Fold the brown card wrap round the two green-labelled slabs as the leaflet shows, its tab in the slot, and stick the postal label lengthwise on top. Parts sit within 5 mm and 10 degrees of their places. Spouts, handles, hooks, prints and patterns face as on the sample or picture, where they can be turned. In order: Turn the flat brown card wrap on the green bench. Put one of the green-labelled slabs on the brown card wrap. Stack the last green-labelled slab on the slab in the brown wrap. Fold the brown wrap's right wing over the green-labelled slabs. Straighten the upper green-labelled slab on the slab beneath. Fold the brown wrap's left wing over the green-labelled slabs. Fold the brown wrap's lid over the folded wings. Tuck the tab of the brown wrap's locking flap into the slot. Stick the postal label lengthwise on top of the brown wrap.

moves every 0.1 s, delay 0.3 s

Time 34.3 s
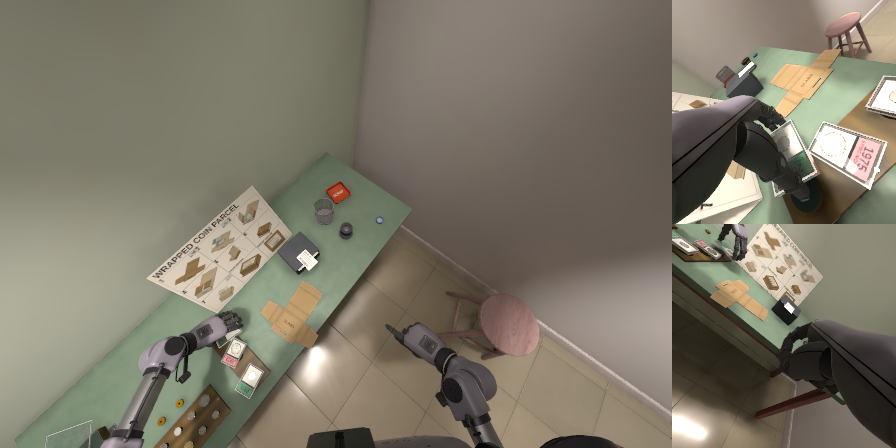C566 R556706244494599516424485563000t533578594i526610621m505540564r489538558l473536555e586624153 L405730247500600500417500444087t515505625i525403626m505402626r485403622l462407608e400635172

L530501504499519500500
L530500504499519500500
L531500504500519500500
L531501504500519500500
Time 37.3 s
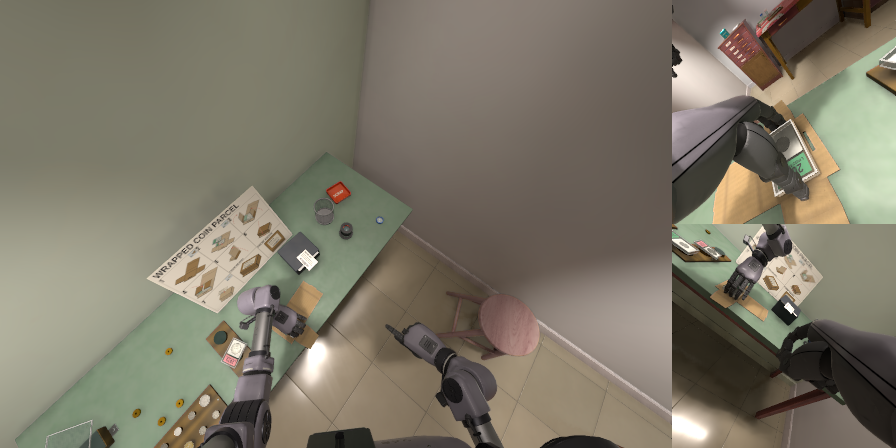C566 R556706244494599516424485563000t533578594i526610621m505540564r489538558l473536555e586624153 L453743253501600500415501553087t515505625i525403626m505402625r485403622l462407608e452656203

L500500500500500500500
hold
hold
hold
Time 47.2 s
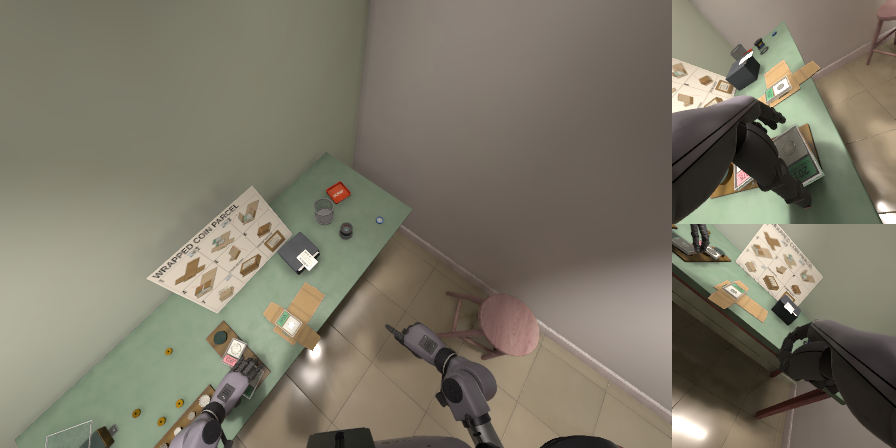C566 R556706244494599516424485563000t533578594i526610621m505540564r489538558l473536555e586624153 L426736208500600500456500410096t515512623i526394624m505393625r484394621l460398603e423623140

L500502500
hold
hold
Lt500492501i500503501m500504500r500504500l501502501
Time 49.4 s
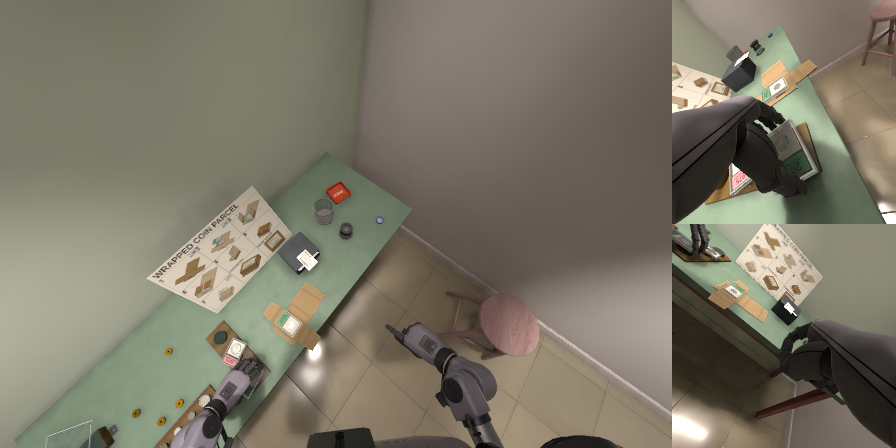C566 R556706244494599516424485563000t533578594i526610621m505540564r489538558l473536555e586623153 L426734209500600500450500413085t515501624i525401625m505400625r485401621l462407608e421622140

L512497518500519500500
L512500519499519500500
L514500520500519499500
L513500519500519499500
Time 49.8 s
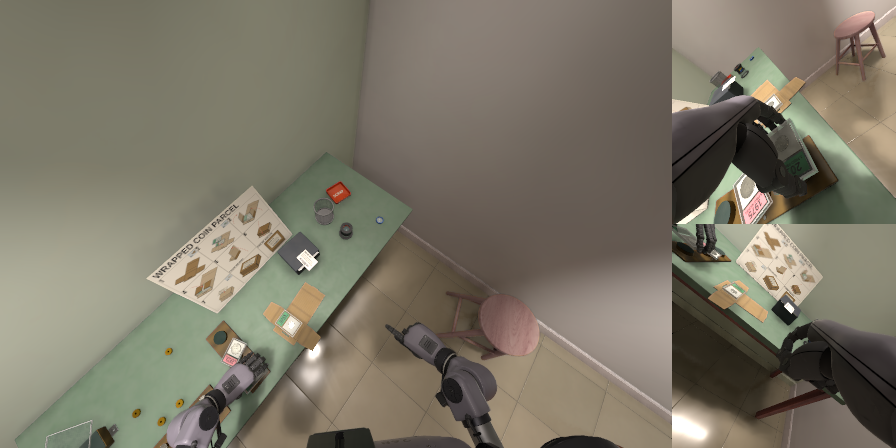C566 R556706244494599516424485563000t533578594i526610621m505540564r489538558l473536555e586624153 L430730215499600500429500430085t515501624i525401625m505400625r485401621l462407608e419624143

L513501519500519500500
L513501520500519500500
L514500520500519500500
L513500519499519500500
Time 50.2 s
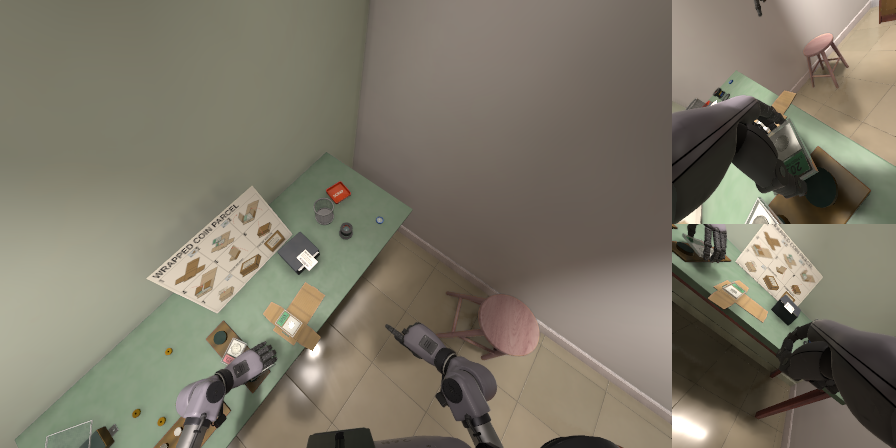C566 R556706244494599516424485563000t533578594i526610621m505540564r489538558l473536555e585624153 L436730223500600500412500453085t515501624i525401625m505400625r485401621l462407608e423634151

L514501519499519500500
L513501520500519500500
L513500519500519500500
L513500519500519500500
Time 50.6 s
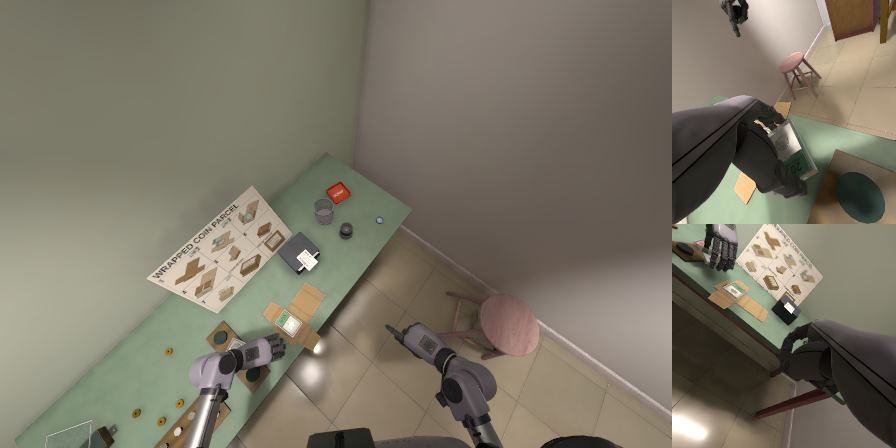C566 R556706244494599516424485563000t533578594i526610621m505540564r489538558l473536555e585624153 L442731231500600500402500480085t515501624i525401625m505400625r485401621l462407608e431643161

L514501520500519500500
L514501520500519500500
L513502519499519500500
L513504518499519500500
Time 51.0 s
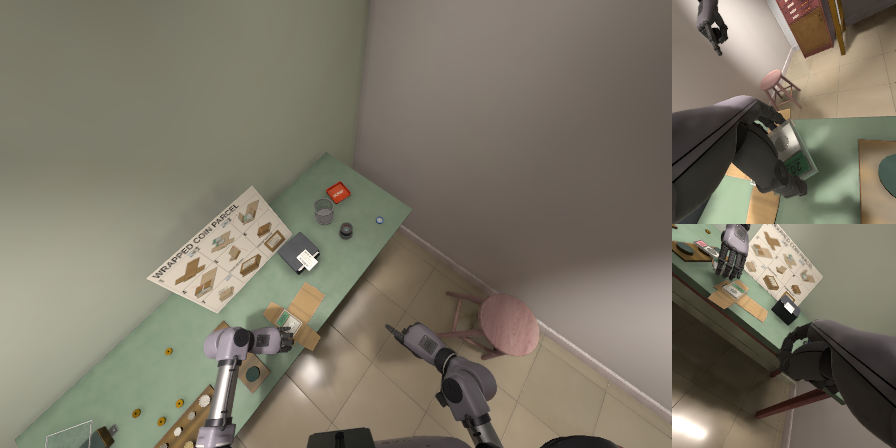C566 R556706244494599516424485563000t533578594i526610621m505540564r489538558l473536555e585624153 L447731239500600501400500509085t515501624i525401625m505400625r485401621l462407608e440650174

L512506518500518500500
L511508516500517500500
L510509514500516500500
L507507510500512500500
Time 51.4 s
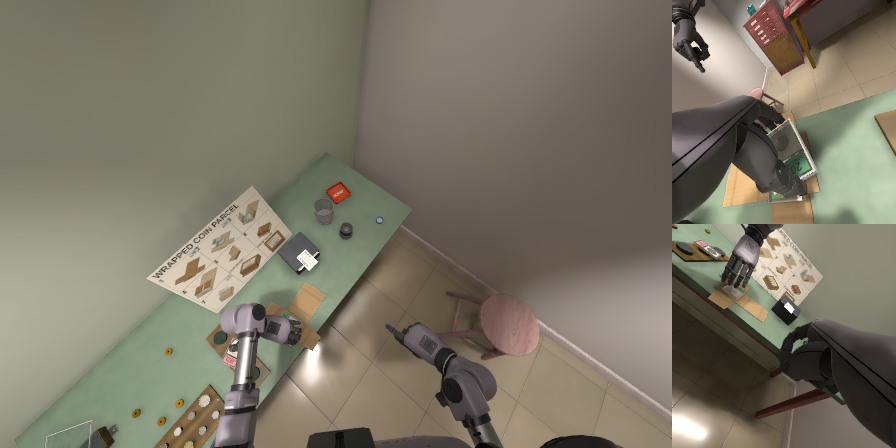C566 R556706244494599516424485563000t533578594i526610621m505540564r489538558l473536555e585624153 L453733247500600500407500536085t515501624i525401625m505400625r485401621l462407608e450655189

L504504505500507500500
L502502502
L501501501500501501500
Lt502481501m500506501r500504501
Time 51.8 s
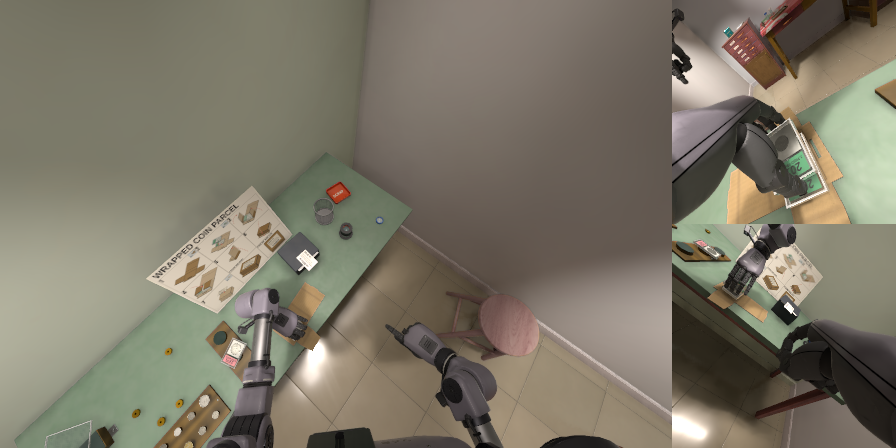C566 R556706244494599516424485563000t533578594i526610621m505540564r489538558l473536555e585624153 L456736252501600500415500552085t515501624i525401625m505400625r485401621l462407608e455655198

hold
hold
L499503499t501480500m500505500r500503500
L499506499
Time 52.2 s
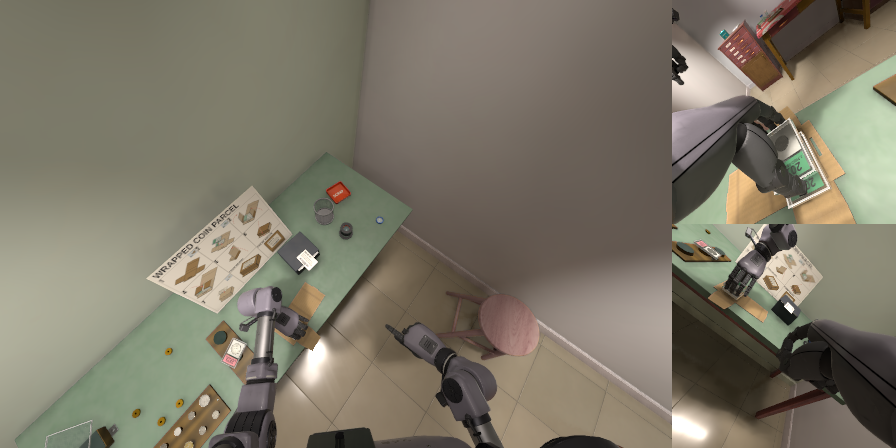C566 R556706244494599516424485563000t533578594i526610621m505540564r489538558l473536555e586623153 L456736252500600500415500553085t516501624i525401625m505401626r485401622l462407608e456655199

L499509499
L499510499
L499507499
L500503500
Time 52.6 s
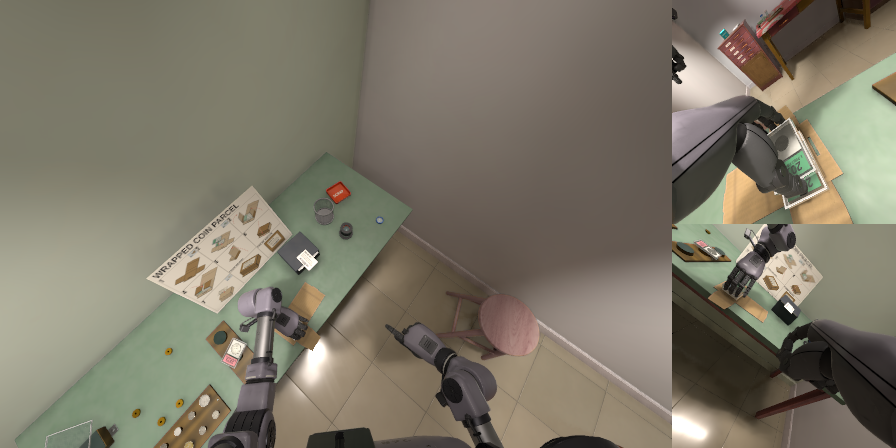C566 R556706244494599516424485563000t533578594i526610621m505540564r489538558l473536555e586623153 L456739252500600500415500553085t516501624i525401625m505400625r485401621l462407608e455655199

hold
L500502500
hold
hold
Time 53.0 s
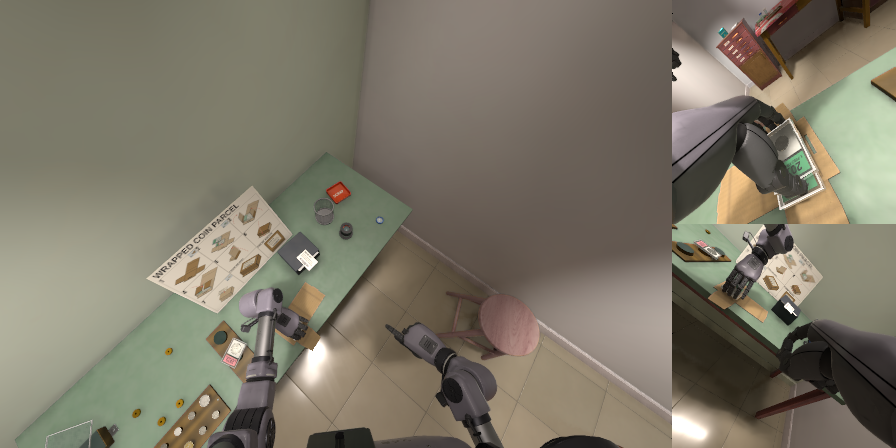C566 R556706244494599516424485563000t533578594i526610621m505540564r489538558l473536555e586624153 L455740252499600500415499553085t516501624i525401625m505400625r485401621l462407608e455656200

L502502498
L504502497t500481501i499511502r500504501
L505502495
L506501494
L506500495
L504498497i500509501r500502500
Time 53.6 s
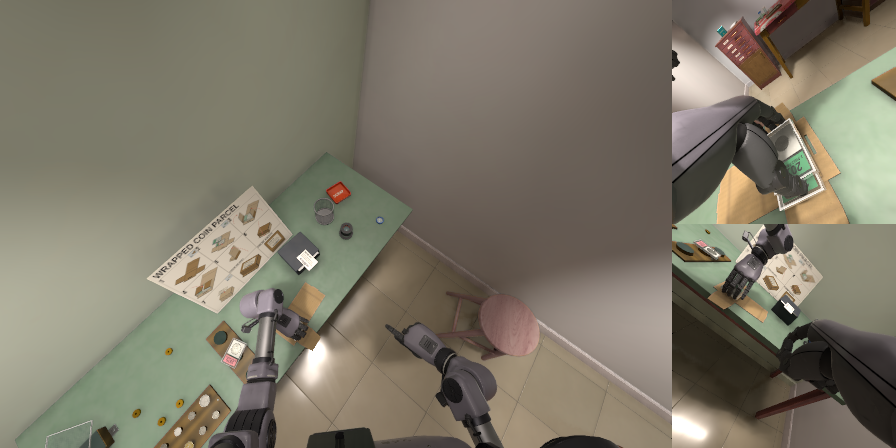C566 R556706245494599516424485563000t533578594i526610621m505540564r489538558l473536555e586624153 L456740251499600501415498553086t516502624i525401626m505401625r485401622l462407608e456655199

L500496500
L496494503
L493494506
L493495506
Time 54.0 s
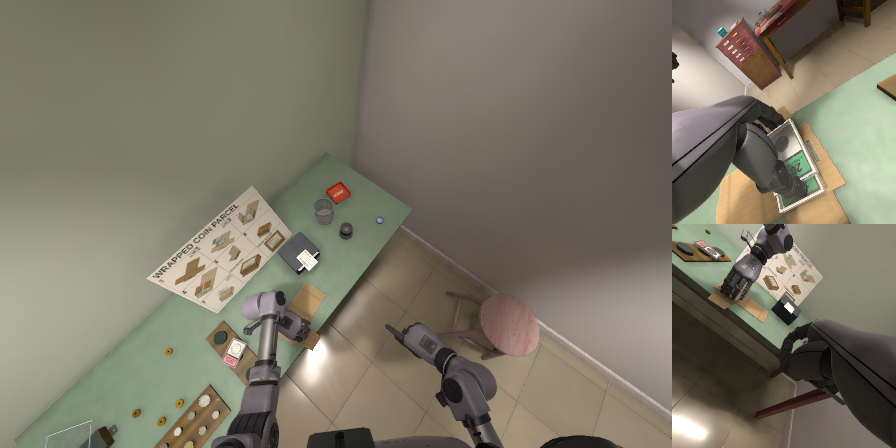C566 R556706244494599516424485563000t533578594i526610621m505540564r489538558l473536555e586624153 L458740249499600500415499553085t515501624i525401626m505401625r485401622l462407608e457655198

L496497504
hold
hold
hold
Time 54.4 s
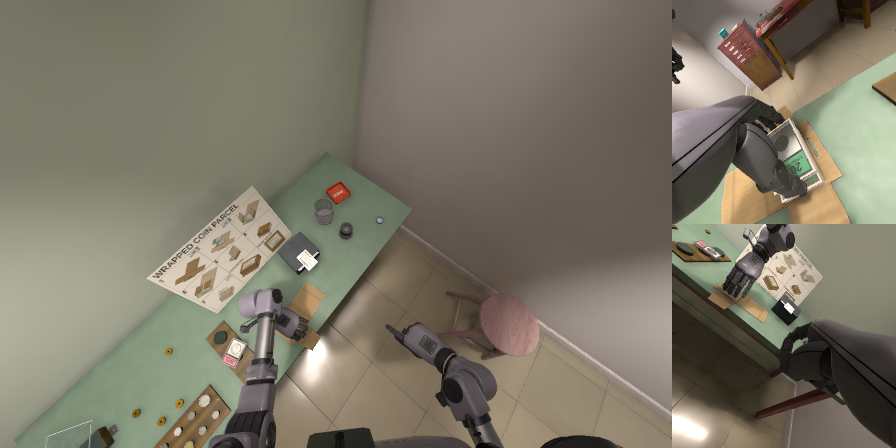C566 R556706244494599516424485563000t533578594i526610621m505540564r489538558l473536555e586623153 L455738252500600500415500553085t515501624i525401625m505401625r485401621l462407608e455655199

L497502501
L496505502
L497507502
L499506501
L501504500
